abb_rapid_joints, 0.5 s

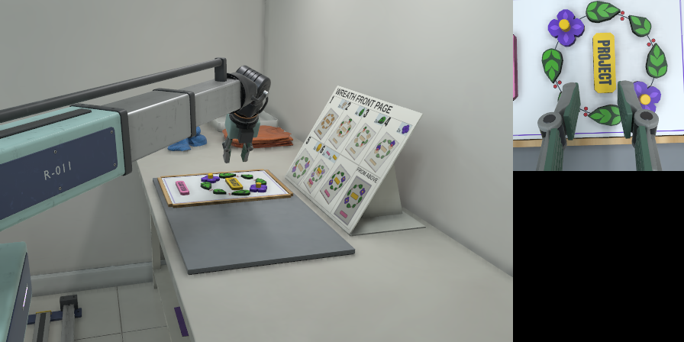R joints -47 92 166 167 23 -69 -47, 596 696 114, 0 53 -85, 100 -1 0, 35. Torso joints 564. Base. Camera 253 -558 476, 29 91 -30, 95 -30 2
MoveAbsJ [-46.6,92.4,166.4,167.0,22.6,-69.5,-46.8], vmax, fine, tool0;
g_MoveTo 34.6;
Set_torso [563.6];
Set_base [0.0,0.0,0.0];

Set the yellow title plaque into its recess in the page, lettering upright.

MoveAbsJ [-42.4,96.3,126.9,127.5,19.3,-78.1,-47.8], vmax, fine, tool0;
g_MoveTo 95.6;
